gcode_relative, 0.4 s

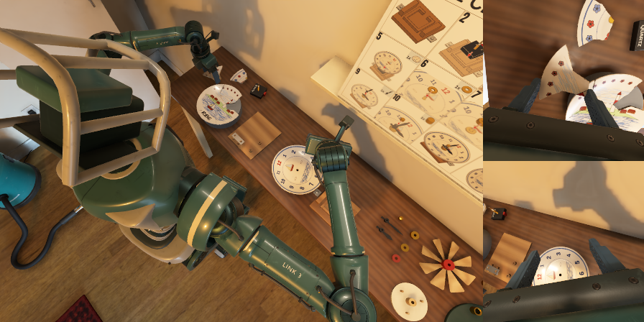R 413 -346 205, 61 17 -77, 27 -96 0, 83. L 523 187 80, 6 -9 -99, -30 -95 7, 74. Base. Camera 15 -349 906, 28 25 -93, 54 -84 -6

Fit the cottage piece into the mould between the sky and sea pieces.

T2 G91 G1 X-6.7 Y-42.5 Z10.1 A2.0 B-1.3 C-25.7 S70.9
